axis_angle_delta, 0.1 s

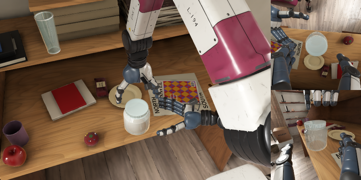R 462 220 750, 43 90 -10, 90 -43 1, 126, tips 0 -75 145, 23 74 147, 0 74 147, -23 74 147. L 505 304 859, 0 0 -100, 0 100 0, 119, tips 0 69 145, 23 -67 147, 0 -67 147, -23 -67 147. Camera -54 497 1477, 67 -22 -71, -32 -95 -1

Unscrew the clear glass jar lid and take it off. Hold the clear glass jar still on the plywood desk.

right position: 0.1 0.2 -0.7; rotation: -0.07 0.84 -0.54 0.5; thumb: 0.0 0.0 0.0; index: 0.0 0.0 0.0; middle: 0.0 0.0 0.0; ring: 0.0 0.0 0.0
left position: 0.0 -0.1 -0.2; rotation: -0.20 -0.11 -0.97 1.4; gripper: 11.9; thumb: 0.0 0.0 0.1; index: 0.0 0.0 0.0; middle: 0.0 0.0 0.0; ring: 0.0 0.0 0.0
